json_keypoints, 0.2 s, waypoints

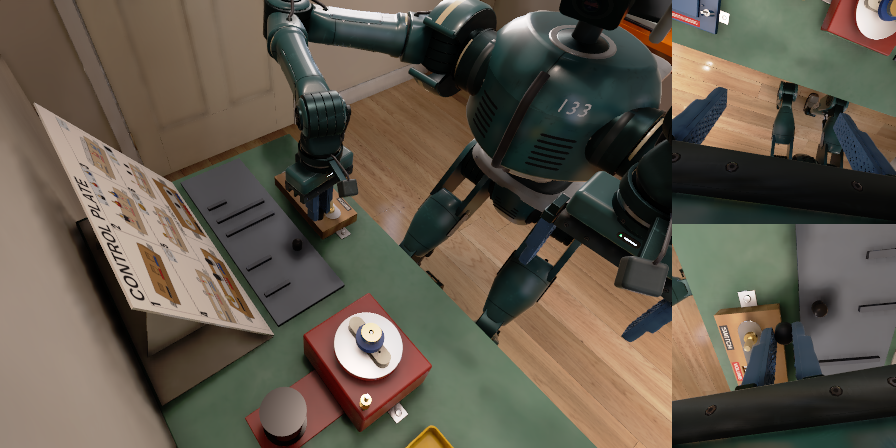R 425 -170 88, 0 0 -100, 100 3 0, 18. L 403 223 295, 0 0 -100, 0 -100 0, 110. Base. Camera 762 209 678, -45 -44 -78, -74 67 5
{"right": {"points": [424.7, -169.7, 207.8, 406.5, -170.1, 87.7, 444.0, -169.1, 87.9]}, "left": {"points": [402.8, 223.2, 414.7, 403.0, 158.1, 294.8, 402.9, 288.1, 294.6]}, "base": [0.0, 0.0, 0.000]}

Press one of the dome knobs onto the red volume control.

{"right": {"points": [395.4, -214.9, 212.8, 385.2, -215.4, 92.9, 405.2, -214.9, 92.8]}}
